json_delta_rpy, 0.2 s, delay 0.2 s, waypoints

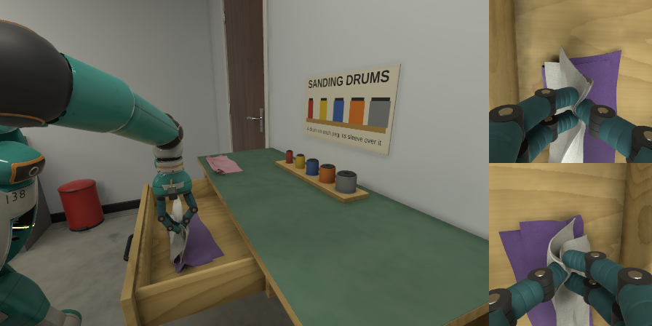R 481 -118 853, -1 0 -100, -100 0 1, 0, tips 0 -11 145, 12 2 145, -12 1 147. L 483 113 851, 1 0 -100, 100 0 1, 0, tips 0 13 145, 12 -1 145, -12 0 146. Base. Camera 479 -662 1160, 31 91 -28, 94 -34 -5

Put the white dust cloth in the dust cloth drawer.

{"right": {"position": {"x": 14.9, "y": -0.3, "z": -9.5}, "rotation": {"roll": -0.2, "pitch": -2.4, "yaw": 0.0}, "thumb": {"thumb_x": 0.0, "thumb_y": 15.9, "thumb_z": -7.7}, "index": {"index_x": 0.0, "index_y": -9.2, "index_z": -4.8}, "middle": {"middle_x": 0.0, "middle_y": -12.8, "middle_z": -6.2}}, "left": {"position": {"x": 14.9, "y": 0.7, "z": -9.1}, "rotation": {"roll": -0.2, "pitch": -2.3, "yaw": 0.0}, "thumb": {"thumb_x": 0.0, "thumb_y": -15.0, "thumb_z": -7.0}, "index": {"index_x": 0.0, "index_y": 8.2, "index_z": -4.0}, "middle": {"middle_x": 0.0, "middle_y": 10.1, "middle_z": -5.1}}, "base": {"forward": 0.5, "left": 0.0, "turn_left": 0.0}}
